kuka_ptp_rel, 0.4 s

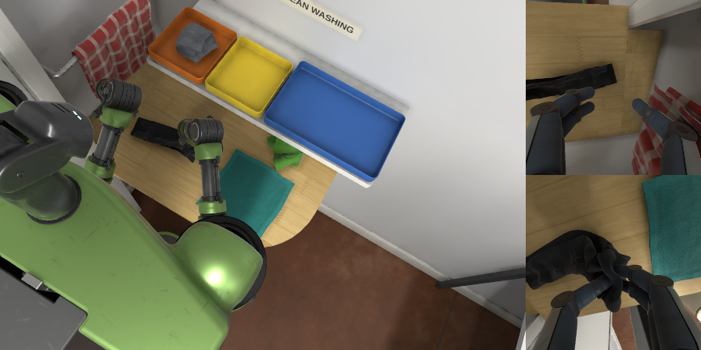R joints -37 7 106 26 -81 141, 429 98 126, 1 0 -100, -18 -98 -1, 0, tips 0 -7 141, 12 9 145, -12 9 145. L joints 4 -9 138 -48 -103 -119, 392 338 220, 16 13 -98, 10 98 15, 52, tips 0 35 145, 12 -34 147, -12 -34 147. Torso joints 678. Base. Camera 15 -260 1284, 37 9 -93, 50 -86 11

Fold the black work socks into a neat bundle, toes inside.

R: PTP_REL {A1 1.49, A2 0.32, A3 1.35, A4 2.60, A5 -4.61, A6 -4.01}
